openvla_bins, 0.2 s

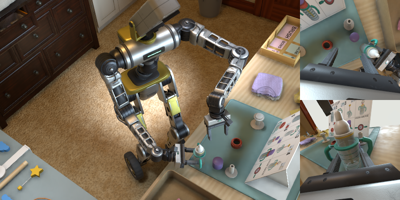R 239 277 1804, 100 7 4, -2 75 -66, 55. L 319 163 1734, 15 79 60, -95 29 -15, 72. Base. Camera 2360, -8 -65 -75

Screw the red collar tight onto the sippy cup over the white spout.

128 128 128 128 128 128 104 160 123 147 140 125 130 166 128 128 128
